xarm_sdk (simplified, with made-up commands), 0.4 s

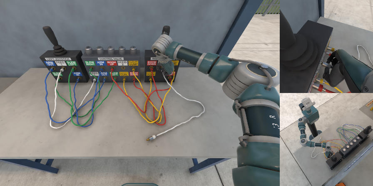R 696 -134 113, 41 34 -85, -1 -93 -38, 0, tips 16 38 104, 18 61 107, 6 45 63, -10 43 56, -22 42 50. Base. Head 0 47. Camera 129 -4 520, 68 0 -73, 0 -100 0
arm.set_servo_cartesian([696.5, -133.8, 113.2, -156.0, -22.3, -10.1])
arm.set_gripper_position(1)
arm.move_thumb(15.7, 37.8, 103.8)
arm.move_index(18.1, 61.1, 106.7)
arm.move_middle(6.2, 44.7, 62.6)
arm.move_ring(-10.0, 42.9, 55.5)
arm.move_little(-22.5, 41.7, 50.2)
base.move(0.0, 0.0, 0.0)
head.move(0.0, 47.0)

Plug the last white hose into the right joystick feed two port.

arm.set_servo_cartesian([713.3, -129.5, 116.6, -155.8, -22.7, -9.8])
arm.set_gripper_position(0)
arm.move_thumb(21.7, 62.8, 86.8)
arm.move_index(24.3, 34.9, 87.7)
arm.move_middle(6.2, 44.7, 62.7)
arm.move_ring(-10.1, 42.8, 55.4)
arm.move_little(-21.6, 42.1, 50.1)
base.move(0.1, 0.0, 0.0)
